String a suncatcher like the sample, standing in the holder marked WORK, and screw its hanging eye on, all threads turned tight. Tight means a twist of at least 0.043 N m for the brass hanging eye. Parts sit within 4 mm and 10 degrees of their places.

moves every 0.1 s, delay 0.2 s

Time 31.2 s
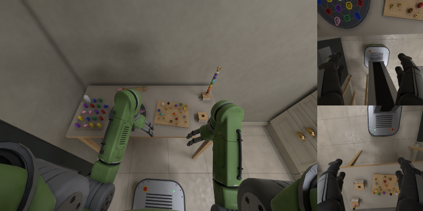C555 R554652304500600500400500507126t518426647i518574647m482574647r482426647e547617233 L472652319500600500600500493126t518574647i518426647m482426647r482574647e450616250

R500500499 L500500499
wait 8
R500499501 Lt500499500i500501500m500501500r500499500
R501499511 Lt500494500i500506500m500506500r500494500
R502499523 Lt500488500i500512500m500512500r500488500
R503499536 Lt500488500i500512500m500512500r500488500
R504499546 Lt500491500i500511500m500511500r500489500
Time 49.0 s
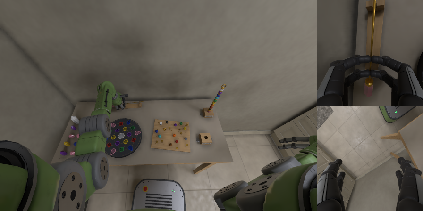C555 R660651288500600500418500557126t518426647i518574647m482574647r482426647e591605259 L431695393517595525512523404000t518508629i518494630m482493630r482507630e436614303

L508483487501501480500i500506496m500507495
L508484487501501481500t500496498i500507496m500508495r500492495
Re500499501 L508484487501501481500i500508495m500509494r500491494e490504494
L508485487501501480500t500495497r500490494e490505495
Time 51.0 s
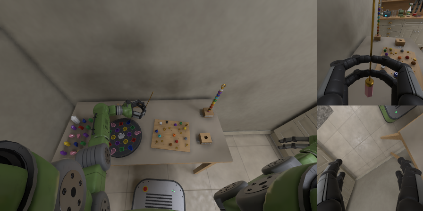C555 R660650289500600500418500557126t518426647i518574647m482574647r482426647e591604259 L484668361591530527526506404000t518508630i518494630m482493630r482507630e444622273

L550496481500501494500i500506496m500507496r500493496
L550497481501500494500t500496497m500508495r500492495
L549497481501500495500i500507495r500491495
L549497481501500495500t500495497i500508495m500509494r500490494
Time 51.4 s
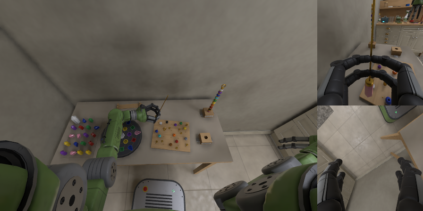C555 R660650289500600500418500557126t518426647i518574647m482574647r482426647e591604259 L506666354594523526526505404000t518508630i518494630m482494630r482507630e449624264

L549497481501500495500i500509494r500490493
L549497481500500495500t500494496i500510494m500511493r500489493
L550496482500501494500
L550497481501501494500i500511493m500512492r500487492
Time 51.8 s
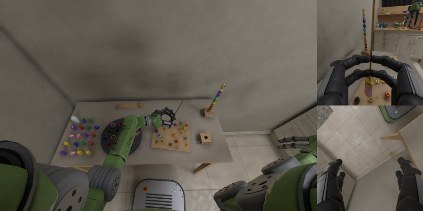C555 R660650289500600500418500557126t518426647i518574647m482574647r482426647e591604259 L528665345595517527527504404000t518508630i518494630m482494630r482507630e452626259

L550497481501500495500t500493495i500512492m500513491r500487491
L550497481501500495500
L550496482501500495500t500492494i500513491m500514490r500485490
L549496482500500495500i500514490
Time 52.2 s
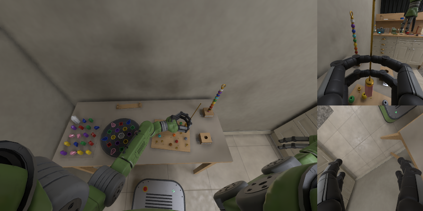C555 R660650289500600500418500557126t518426647i518574647m482574647r482426647e590604259 L550663337596509526526502404000t518508630i518494630m482494630r482507630e455629259

L547496483500500496500t500491494i500515490m500516489r500484489
L542497484501500496500
L529501488t500490493i500516488m500517487r500483487
L516505493500500499500
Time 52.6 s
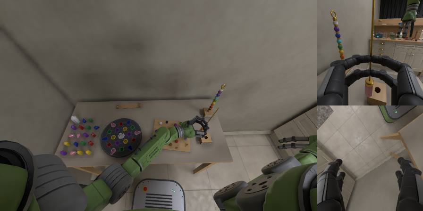C555 R660650289500600500418500557126t518426647i518574647m482574647r482426647e590604259 L571662330596502526526500404000t518508629i518494630m482494630r482507630e462632262

L506504497t500489492i500518487m500518486r500481486
hold
hold
hold
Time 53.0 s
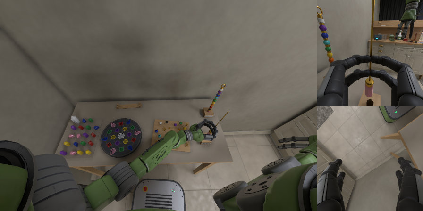C555 R660650289500600500418500557126t518426647i518574647m482574647r482426647e590604259 L578663327596500526526500404000t518507629i518494630m482494630r482507630e464634262

hold
Le499512499
L499499500
hold
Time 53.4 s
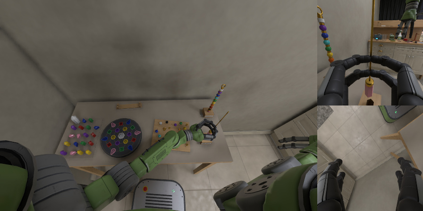C555 R660650289500600500418500557126t518426647i518574647m482574647r482426647e590604259 L578663327596501526526500404000t518507629i518494630m482494630r482507630e464634263

Le500509500
hold
hold
L496503497500500499500
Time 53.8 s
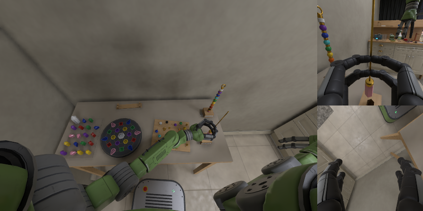C555 R660650289500600500418500557126t518426647i518574647m482574647r482426647e590604259 L578664328596501526526500404000t518507629i518494630m482494630r482507630e464635262

L493508495500499498500
L493510496499499498500
L496511497
L498511498
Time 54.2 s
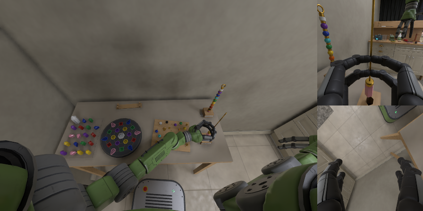C555 R660650289500600500418500557126t518426647i518574647m482574647r482426647e590604259 L576666327596499527527499404000t518507629i518494630m482494630r482507630e463637261

L499511499
L499511499
L499510499
L499511499
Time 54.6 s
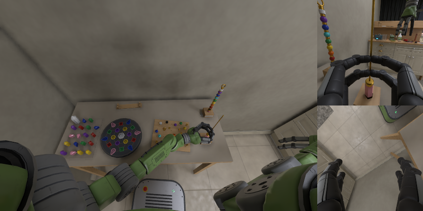C555 R660650289500600500418500557126t518426647i518574647m482574647r482426647e590604259 L576671326596499527527498404000t518507629i518494630m482494630r482507630e464638262

L499511499
L499511499
L499509499
L499505500
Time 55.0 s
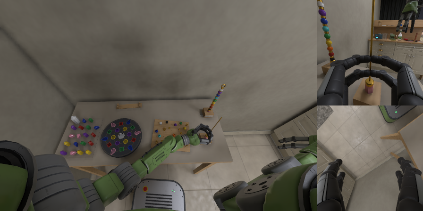C555 R660650289500600500418500557126t518426647i518574647m482574647r482426647e590604259 L576676326596499527527498404000t518507629i518494630m482494630r482507630e465640263

Li500519486m500519486r500480486
hold
hold
Lt500491494i500515490m500515490r500485490
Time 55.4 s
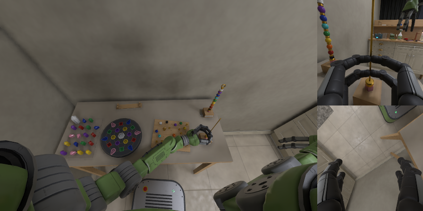C555 R660650289500600500418500557126t518426647i518574647m482574647r482426647e590604260 L576678327596499527527498404000t518507629i518494630m482494630r482507630e466640264

Lt500497498i500505497m500506497r500494497
Lt500501500i500499500m500499500r500500501
Lt500502500r500501500
Lt500502500i500498500m500498500r500502500
L499500499t500503500i500497500m500497500r500503500
Lt500506500i500493500m500493500r500507500
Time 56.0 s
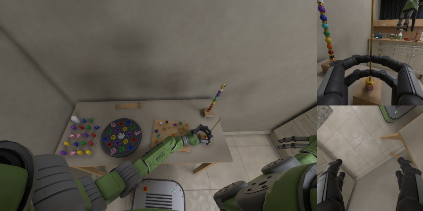C555 R660650289500600500418500557126t518426647i518574647m482574647r482426647e590604260 L576678327596499527527498404000t518509630i518493630m482493630r482508630e466640264

Lt500511500i500488500m500488500r500512500
Lt500511502i500487501m500487501r500512501
Lt500508502
Lt500504501r500505500
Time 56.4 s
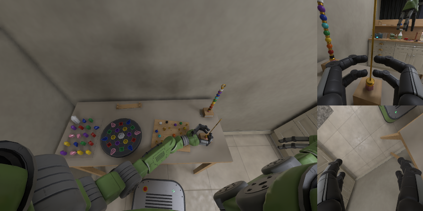C555 R660650289500600500418500557126t518426647i518574647m482574647r482426647e590604259 L576678326596499527527498404020t518519630i518483630m482483630r482518630e466640264

Li500498500r500502500
Lt500500499
hold
L498499498
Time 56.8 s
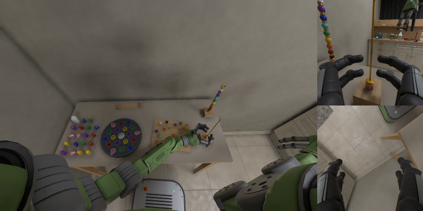C555 R660650289500600500418500557126t518426647i518574647m482574647r482426647e590604259 L576678326596499527527498404029t518523631i518478631m482478631r482522631e466640264

L490498496
L480497494t500498500i500502500m500502500r500498500
L472496494500498501500t500497500i500504499m500504499r500497499
L468495497499496502500t500498500i500502500m500502500r500498500
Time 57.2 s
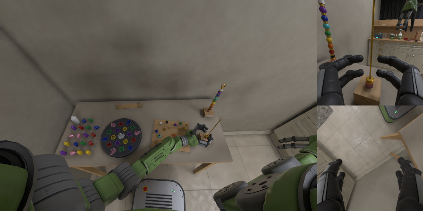C555 R660650289500600500418500557126t518426647i518574647m482574647r482426647e590604259 L571678325596499527527498404028t518522630i518478631m482478631r482522631e462641261

L466497506496493504500t500498499i500503499m500503499r500497499
L465499516494489507500t500501500i500499500m500499500r500500501
L467500522494486508500t500501500
L468500524494486508500
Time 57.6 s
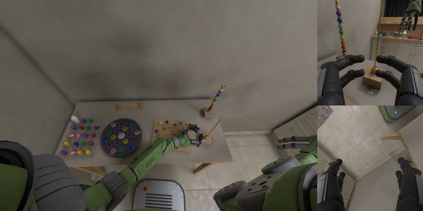C555 R660650289500600500418500557126t518426647i518574647m482574647r482426647e591604260 L559677327594506535535496406023t518519630i518481630m482481630r482520630e455640255

L469501524494486509500
L469501524494485509500
L469501524493485509500
L469501523493486509500
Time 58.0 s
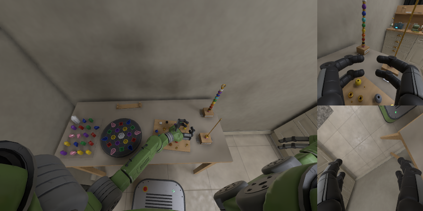C555 R660650289500600500418500557126t518426647i518574647m482574647r482426647e590604259 L544678340581523554557494418025t518521630i518480630m482480630r482520631e450632250

L470501523494486509500
L471501522494486509500
L477501517495489507500
L484501511496492505500
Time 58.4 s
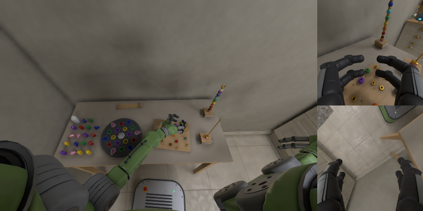C555 R660650289500600500418500557126t518426647i518574647m482574647r482426647e591604260 L530679351564539566573495432025t518521630i518480630m482479630r482520631e452618253

L487501509497494504500
L488500508497495504500
L487500509497494504500
L484505511497492505500
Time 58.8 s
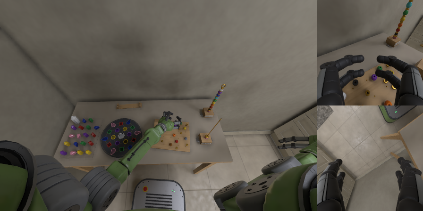C555 R660650289500600500418500557126t518426647i518574647m482574647r482426647e590604259 L524680356555546569579497439025t518521630i518480630m482479630r482520631e453614255

L482510513496491505500
L486514509497494504500
L492515505
L496511501500499500500
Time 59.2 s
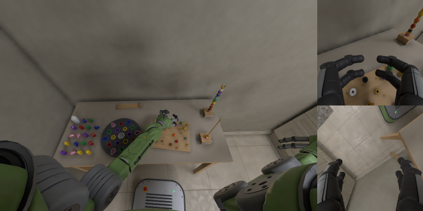C555 R660650289500600500418500557126t518426647i518574647m482574647r482426647e590604260 L518684361545553572585500448025t518521630i518480630m482479630r482520631e455614258

hold
hold
hold
L497508500
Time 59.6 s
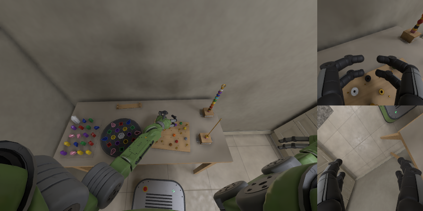C555 R660650289500600500418500557126t518426647i518574647m482574647r482426647e590604259 L517687361544553573586500448025t518521630i518480630m482479630r482520631e455615258

L495516500
L495520499
L497519499500500501500
L498515499
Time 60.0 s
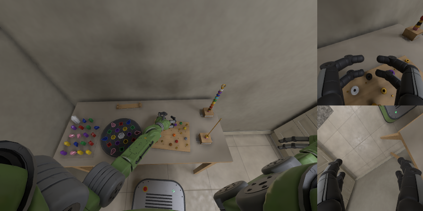C555 R660650289500600500418500557126t518426647i518574647m482574647r482426647e590604259 L516693361544553573586500449025t518521630i518480630m482479630r482520631e456618260

L499509499
L499504499
hold
hold
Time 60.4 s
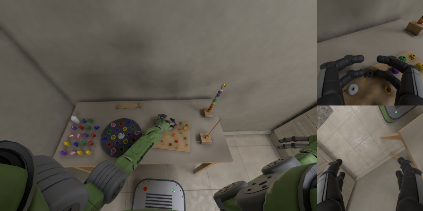C555 R660650289500600500418500557126t518426647i518574647m482574647r482426647e590604259 L516698361543553573586500449025t518521630i518480630m482479630r482520631e457620261

Lt500497500i500502500m500502500r500497499
Lt500495500i500505500m500505500r500494499
hold
Lt500496500i500505500m500505500r500496500
Lt500502500i500501500m500501500r500499500
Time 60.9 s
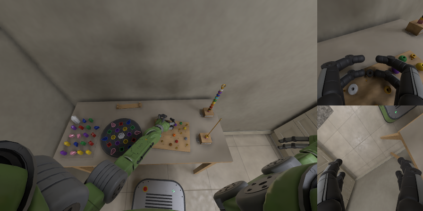C555 R660650289500600500418500557126t518426647i518574647m482574647r482426647e590604259 L516698361543553573586500449019t518517630i518482630m482482630r482517630e457620261

Lt500500499i500503498m500503498r500497498
L499500499t500500499i500503498m500504498r500496498
Lt500497499i500504498m500505498r500494498
Li500503499m500505498
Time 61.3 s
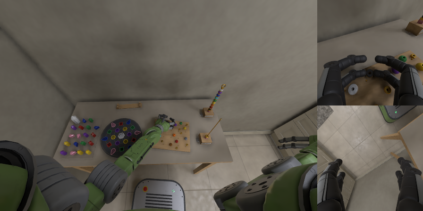C555 R660650289500600500418500557126t518426647i518574647m482574647r482426647e590604259 L516698361543553573586500449014t518516630i518486629m482484630r482515630e457620261

Lr500495498
hold
hold
L499490499e497500495
L499480499e494499490
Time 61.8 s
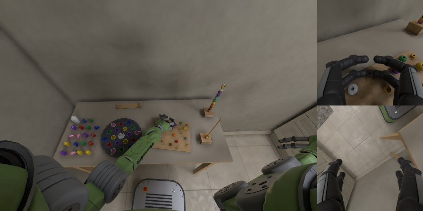C555 R660650289500600500418500557126t518426647i518574647m482574647r482426647e590604259 L516698361543553573586500449009t518514629i518489628m482485630r482514630e457620261

L502469497t500500502i500497503m500501501r500500501e492497486
L507461493500501499500m500502501e491499483
L516457488500504499500t500500501i500497502
L524458483500507500500
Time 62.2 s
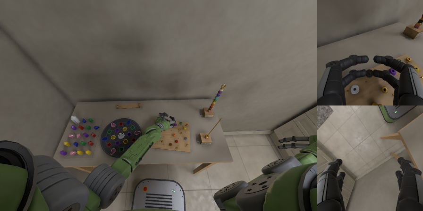C555 R660650289500600500418500557126t518426647i518574647m482574647r482426647e591604259 L517688360544553573586500448010t518514630i518488629m482484631r482514631e453619255

L529459480501508500500r500499499
L531461477500508500500m500503499
L532462477500508500500
L532462477500508499500r500498499
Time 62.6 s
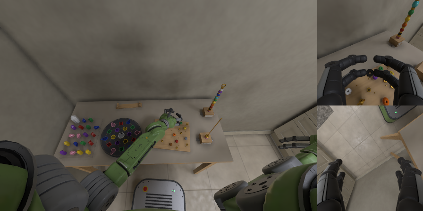C555 R660650289500600500418500557126t518426647i518574647m482574647r482426647e591604260 L528670353550553568580501440012t518514630i518486631m482485631r482515632e451614251

L532462477500508499500r500497498
L531462477500509500500
L531462477500509500500m500503498
L531462477500508500500
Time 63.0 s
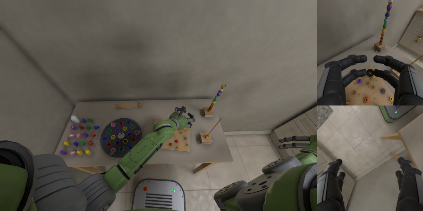C555 R660650289500600500418500557126t518426647i518574647m482574647r482426647e591604260 L542653343558553562573500432012t518514630i518486631m482485631r482516631e451615250

L532462477500508499500r500497499
L531462477499508499500r500496498
L531462477499508500500
L530465478500508500500
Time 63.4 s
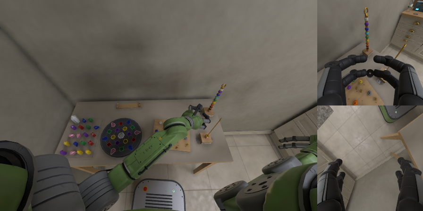C555 R660650289500600500418500557126t518426647i518574647m482574647r482426647e590604260 L557637333565553555564500423012t518514630i518486631m482486631r482515631e455614253

L527476484500507500500
L522488491500505500500r500495499
L515499498
L508506501
